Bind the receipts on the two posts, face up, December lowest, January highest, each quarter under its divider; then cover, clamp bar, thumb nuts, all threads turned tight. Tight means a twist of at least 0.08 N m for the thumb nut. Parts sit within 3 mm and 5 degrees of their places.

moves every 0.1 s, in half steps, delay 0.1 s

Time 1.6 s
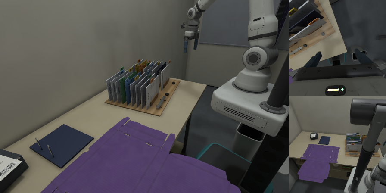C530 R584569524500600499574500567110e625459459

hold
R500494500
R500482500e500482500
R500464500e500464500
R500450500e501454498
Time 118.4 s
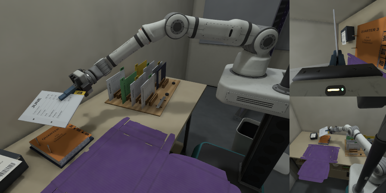C530 R417580378437530429509594532003e536516428

R486598488478528510500
R491592495481524510500
R494574500488518508500
R497554503492514506500
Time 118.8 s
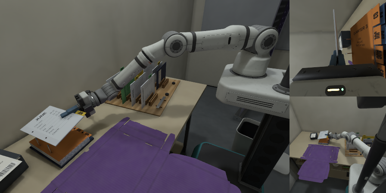C530 R414600376423516438508598516003e535534423

R500528500
R502514501497504503500
R499502502
hold
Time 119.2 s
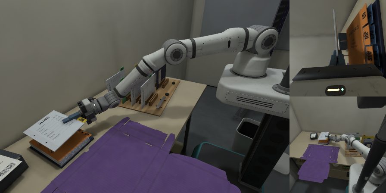C530 R414605376420513442507599512003e536542421

hold
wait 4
R500502500
R499506502
R499508502
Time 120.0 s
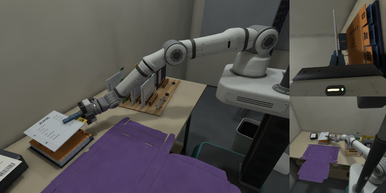C530 R414606376420512442506599512003e536543421

R499508502
R500508500
R503512500
R500512500
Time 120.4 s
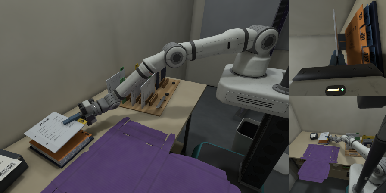C530 R414608377420512442506599512003e536546421

R500510500
hold
hold
hold
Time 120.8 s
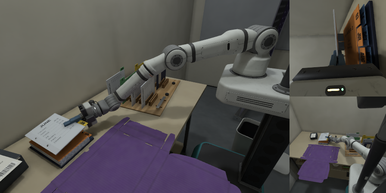C530 R414610377420512442506599512003e536549421

R500514500503500497500
R498526499507500495500
R500532500510500495500
R501522498508500497514
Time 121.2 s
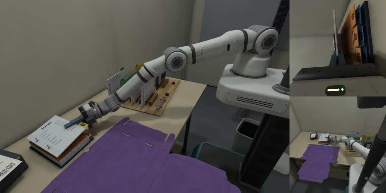C530 R414614376420516442508598515003e537551421

R501512498
R500504500
hold
hold
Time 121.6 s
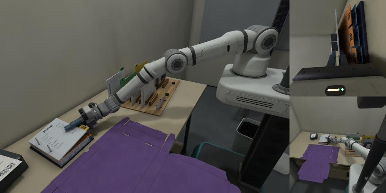C530 R414616376421519442510598518017e537553421

hold
R504500501
R531500511
R562500520
R589498532
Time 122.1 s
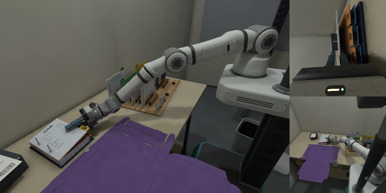C530 R416616377421519442510598518017e536549421

R597498534
R578496526
R551488515501498498500
R524466505509492502500
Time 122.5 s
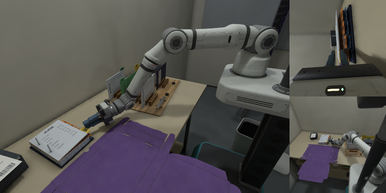C530 R433616384420518443510598518017e535529423

R510438501517484504500
R505418497523478507500
R505408497525474508500
R506406500527474508500
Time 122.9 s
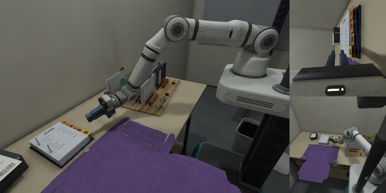C530 R437605384425522437505596529017e536517426

R509408508527474508500
R525422529527474508500
R541440554525476508500
R553462576520480507500
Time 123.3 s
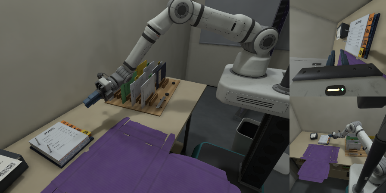C530 R439586386436531430492588546017e540500431

R560478587517482504500
R563488592517482504500
R563488592517482504500
R563490592517482504500
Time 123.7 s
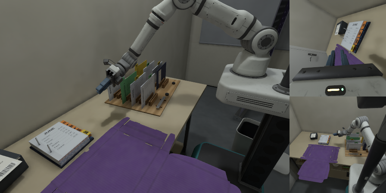C530 R451580404444538426481580556017e546488442

R563492592519482506500
R565494593519482506500
R565492593519482506500
R563494595519482506500
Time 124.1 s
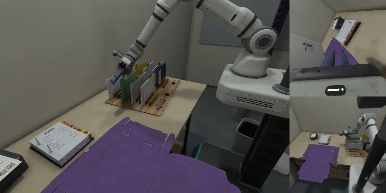C530 R464578423451545425470572563017e552481453

R563496595519480506500
R565498596522478506500
R565498593522478506500
R563498595523480507500
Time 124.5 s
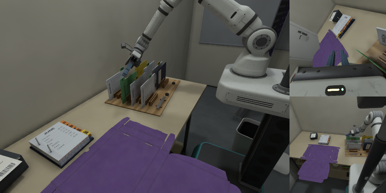C530 R477577442459554426458561567017e559476464

R563500595523478507500
R565500596523478507500
R565502596523478507500
R565502596523476507500
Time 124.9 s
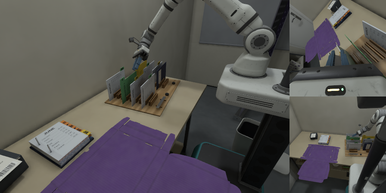C530 R490577462467563430444547569017e566472472

R563504598526476507500
R563504598526476507500
R563504598526476507500
R563506598525474508500
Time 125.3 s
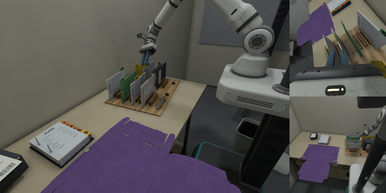C530 R503577482474573437431531565017e573470480

R561508598527474508500
R562510599527474508500
R562508596527476508500
R559512591526476507500
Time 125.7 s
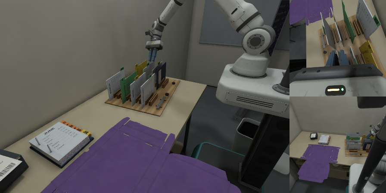C530 R516578503480583447418515555017e579469486

R552514583525478508500
R538522563519482506500
R525526541514486505500
R510520519
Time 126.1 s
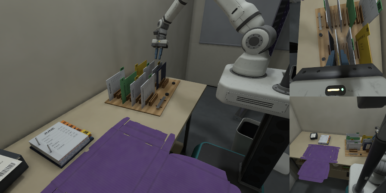C530 R526581520482589459410502543017e584469491

R503508505
R500500500501500498500
hold
hold
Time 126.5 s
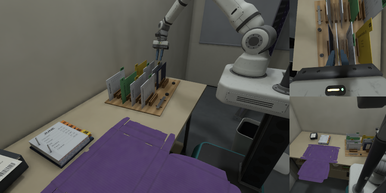C530 R528584522483591461409500540017e584470492

R501524498
R501550498
R501568498
R500570500
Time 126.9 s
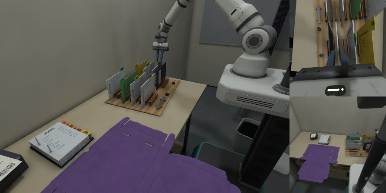C530 R528589522483591461409500540017e583472493

R502558501
R500542500
R500522500
hold
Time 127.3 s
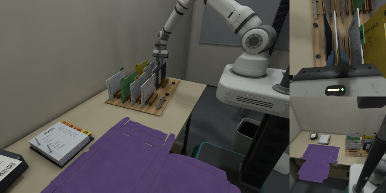C530 R528601522483591461409500540017e580479497

hold
R500500500500500500483
R500500500
hold
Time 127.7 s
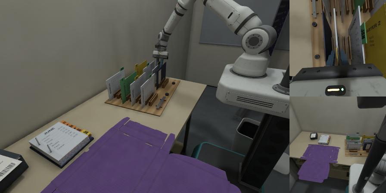C530 R528602522483591461409500540016e579480498

hold
hold
hold
R501494498
R501468498
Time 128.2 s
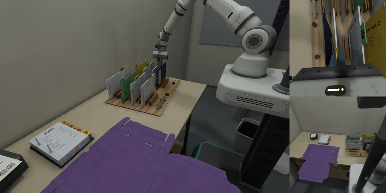C530 R528602522483591461409500541004e579480498

R501438498
R503410500
R503394500
R502386501
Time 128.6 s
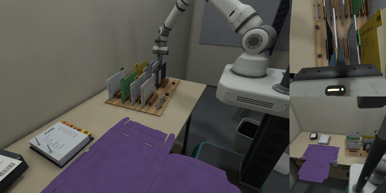C530 R528591522483591461409500540003e582473494

R498386499
R495388493
R489392485497504497500
R473410464495512490500
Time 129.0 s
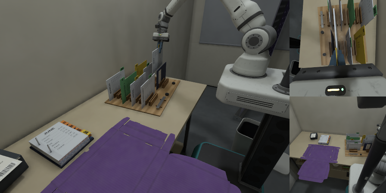C530 R527568522483591461409500540003e589462487

R456436441492520485500
R442468420489524482500
R436492412486528480500
R433506410483528480500
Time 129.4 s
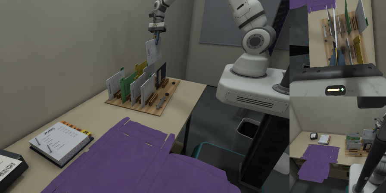C530 R519554511487590459415511551003e588457478

R431508408483528483500
R431508408483528483500
R433508407482528484500
R431510408482528484500
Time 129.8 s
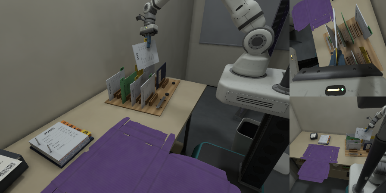C530 R506555491490587452430528565003e579460473

R431512408481528486500
R431512408479528487500
R431512408479528487500
R432514411478528489500
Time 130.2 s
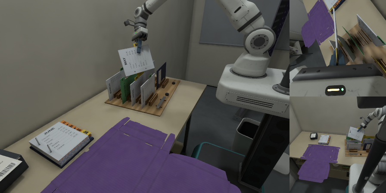C530 R492558472489581443448545573003e570465468

R430516410479528490500
R430516410478528492500
R430516410478528492500
R429518411477526493500
